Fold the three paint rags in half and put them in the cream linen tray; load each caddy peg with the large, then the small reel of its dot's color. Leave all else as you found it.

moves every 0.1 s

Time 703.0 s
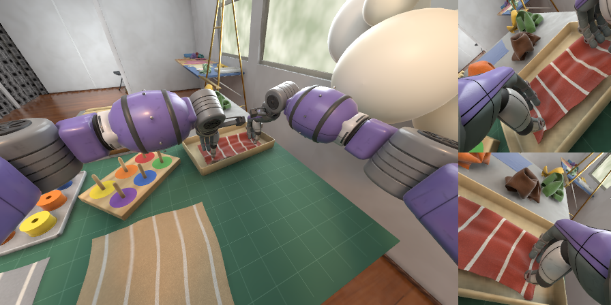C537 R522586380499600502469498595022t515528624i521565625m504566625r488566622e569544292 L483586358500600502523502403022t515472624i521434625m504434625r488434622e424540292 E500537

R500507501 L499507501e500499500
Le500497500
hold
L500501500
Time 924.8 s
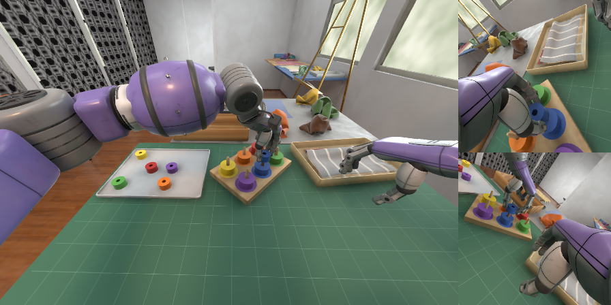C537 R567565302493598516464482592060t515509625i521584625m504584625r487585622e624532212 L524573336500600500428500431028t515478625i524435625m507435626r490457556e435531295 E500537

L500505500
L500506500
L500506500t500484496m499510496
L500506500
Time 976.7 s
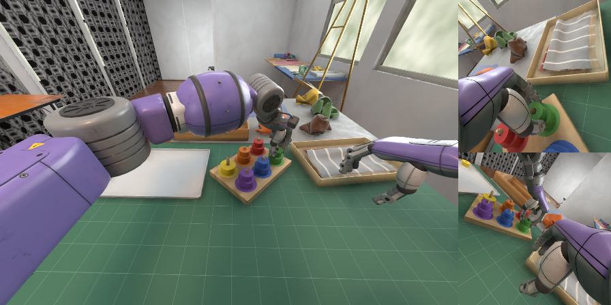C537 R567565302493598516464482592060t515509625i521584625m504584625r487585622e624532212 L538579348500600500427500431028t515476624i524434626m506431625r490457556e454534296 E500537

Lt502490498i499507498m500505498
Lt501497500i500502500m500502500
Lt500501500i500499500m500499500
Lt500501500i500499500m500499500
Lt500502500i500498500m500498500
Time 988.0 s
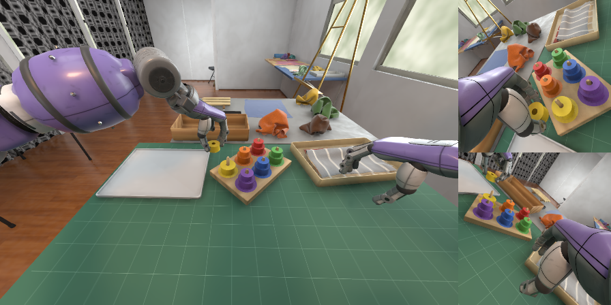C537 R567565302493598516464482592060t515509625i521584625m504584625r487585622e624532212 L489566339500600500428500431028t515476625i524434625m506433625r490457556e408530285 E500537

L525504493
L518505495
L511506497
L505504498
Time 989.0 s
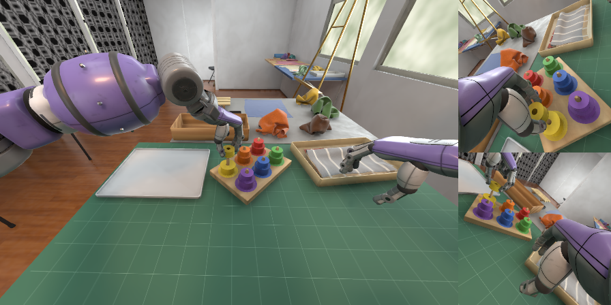C537 R567564301493598516464482592060t515509625i521584625m504584625r487585622e624532212 L498569337500600500428500431028t515476625i524434625m506433625r490457556e413531288 E500537

L499505500
L499505500
L499505500501501500500
L500506500
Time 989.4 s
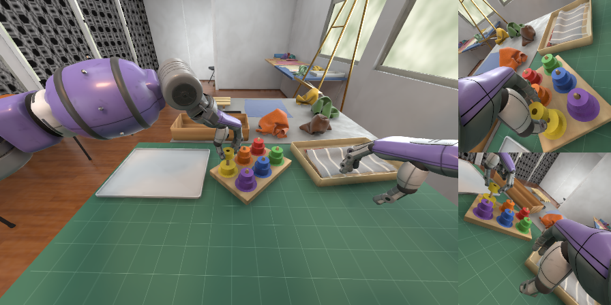C537 R567564301493598516464482592060t515509625i521584625m504584625r487585622e624532212 L498571337500600500427500431028t517476624i523433625m505433625r490457556e413532288 E500537

L500506500500500500500t499485497i500506499
L500506500
L500506500
L500506500
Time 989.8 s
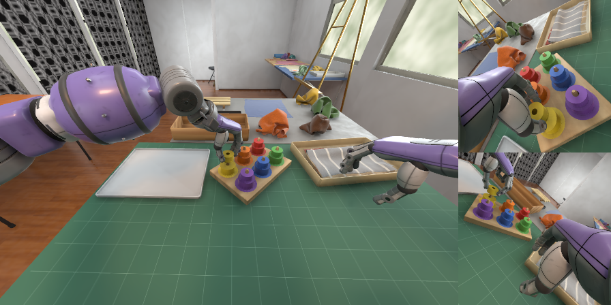C537 R567564301493598516464482592060t515509625i521584625m504584625r487585622e624532212 L498574337500600500427500431028t516477625i524434625m505433625r490457556e413534288 E500537

L500505500
L500505500
L500506500
L500506500
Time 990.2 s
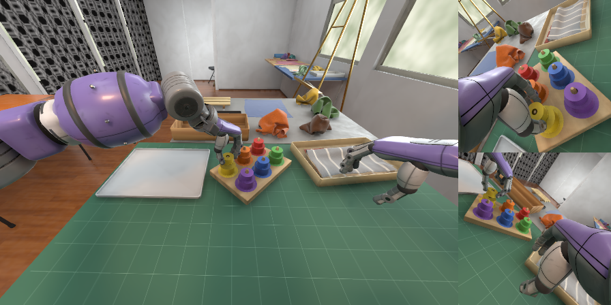C537 R567564301493598516464482592060t515509625i521584625m504584625r487585622e624532212 L498576337500600500427500431028t516477625i524434625m505433625r490457556e412535288 E500537

L500506500
L500505500
L500504500
L500503500
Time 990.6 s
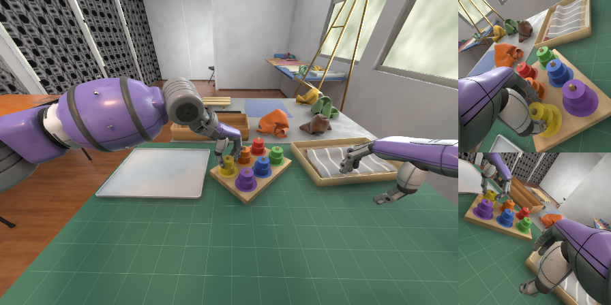C537 R567564301493598516464482592060t515509625i521584625m504584625r487585622e624532212 L498578337500600500427500431028t516477625i524434625m505433625r490457556e412536287 E500537

hold
hold
Lt500490498i499504499m500506498
Lt500498500i500501500m500501500
Lt500501500i500499500m500499500
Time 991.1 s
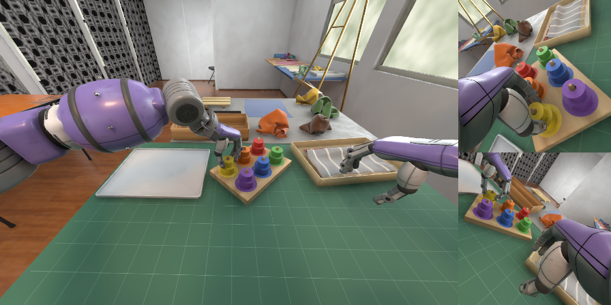C537 R567564301493598516464482592060t515509625i521584625m504584625r487585622e624532212 L498578337500600500427500431029t516477625i524433625m505433625r490457556e412536287 E500537

Lt500501500i500498500m500499500
Lt500502500i500498500m500498500
Lt500502500i500497500m500498500
Lt500506500i500493500m500493500r500501502
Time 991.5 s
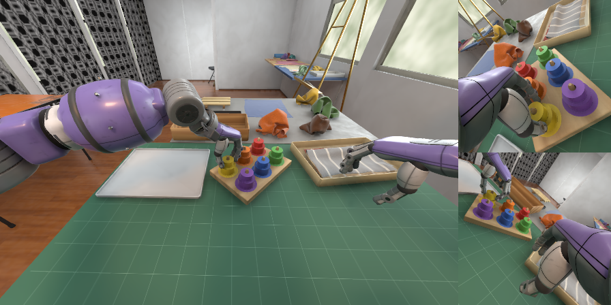C537 R567564301493598516464482592060t515509625i521584625m504584625r487585622e624532212 L498579337500600500427500431035t516480625i524430625m505430625r490457556e412536287 E500537

Lt500508500i500489500m500489500r500501505
Lm501491500r500501505
Lr500501506
Lt499501500r500501505
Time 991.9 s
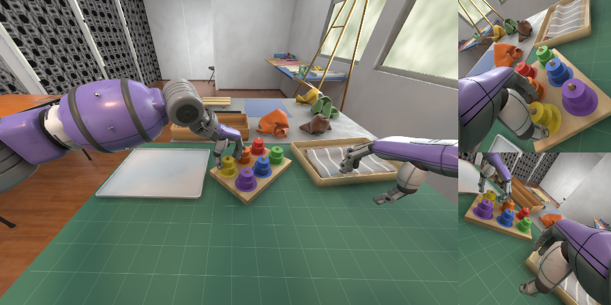C537 R567564301493598516464482592060t515509625i521584625m504584625r487585622e624532212 L498579337500600500427500431052t516487625i524420625m506420625r490459562e412536287 E500537

Lr500501504
hold
Lr500500502
Lr500500501
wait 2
L500495500t500504500i500496500m500496500
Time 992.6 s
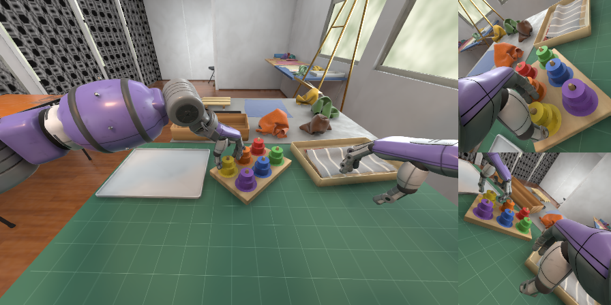C537 R567564301493598516464482592060t515509625i521584625m504584625r487585622e624532212 L498579337500600500427500431052t515487625i524420625m506420625r490460566e412536287 E500537

L500489500t500509500i500491500m500491500e499491499
L500482499
L499477498
L495474495
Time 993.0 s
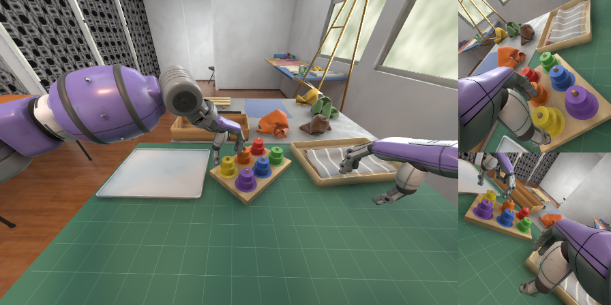C537 R567565302493598516464482592060t515509625i521584625m504584625r487585622e624532212 L497572336500600500427500431069t515495625i524411625m506411625r490460566e412532287 E500537

L491473490
L489477486
L488480485499500500500
L486483483
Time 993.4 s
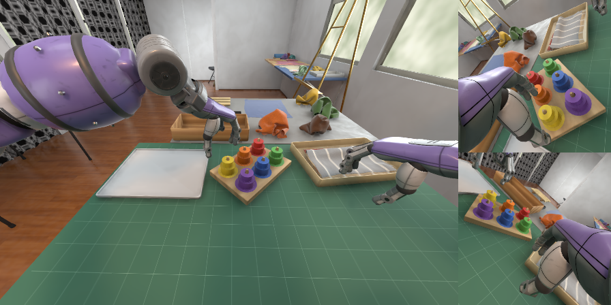C537 R566565302493598516464482592060t515509625i521584625m504584625r487585622e624532212 L493561331500600500427500431070t515496625i524411625m506411625r490460566e408528284 E500537

L484485481
L482486478e482490485
L481487476
L479489474
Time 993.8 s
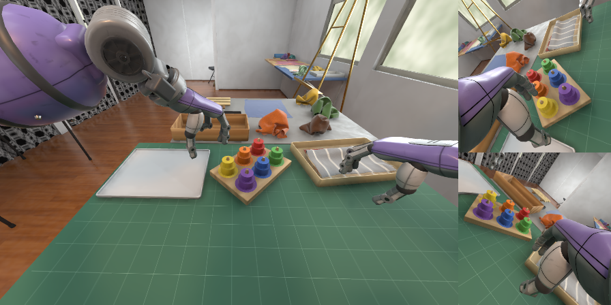C537 R567565302493598516464482592060t515509625i521584625m504584625r487585622e624532212 L485555322500600500427500431070t515496625i524411625m506411625r490460566e400525278 E500537

L477491472
L479494474
L481497476
L485498481
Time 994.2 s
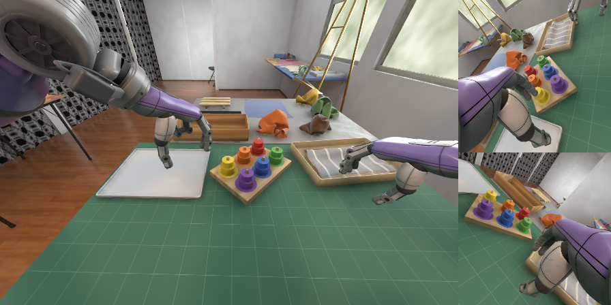C537 R567565302493598516464482592060t515509625i521584625m504584625r487585622e624532212 L476552310500600500427500431070t515496625i524411625m506411625r490460566e390525269 E500537

L489499486
L494500493
hold
hold
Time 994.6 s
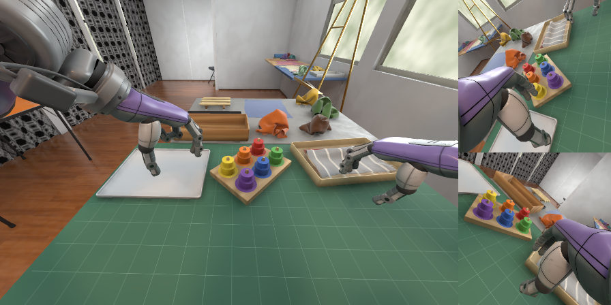C537 R567565302493598516464482592060t515509625i521584625m504584625r487585622e624532212 L473552306500600500427500431070t515496625i524411625m506411625r490460566e387526265 E500537

hold
hold
hold
hold
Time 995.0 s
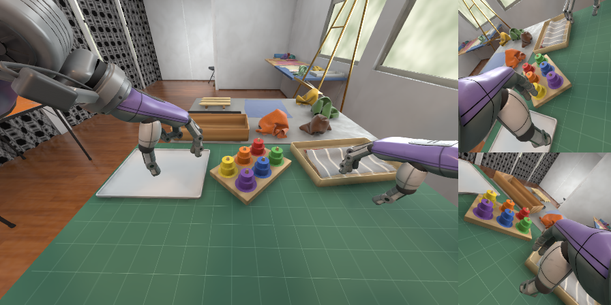C537 R567565302493598516464482592060t515509625i521584625m504584625r487585622e624532212 L473552306500600500427500431070t515496625i524411625m506411625r490460566e387526265 E500537

hold
hold
hold
hold
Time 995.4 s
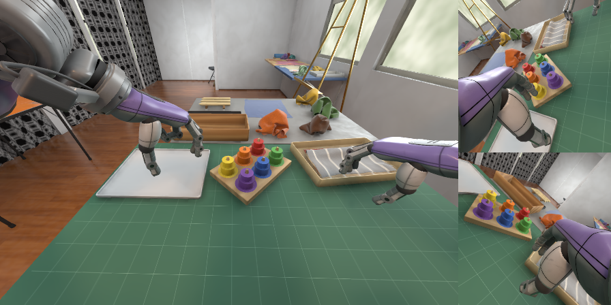C537 R567565302493598516464482592060t515509625i521584625m504584625r487585622e624532212 L473552306500600500427500431070t515496625i524411625m506411625r490460566e387526265 E500537

done
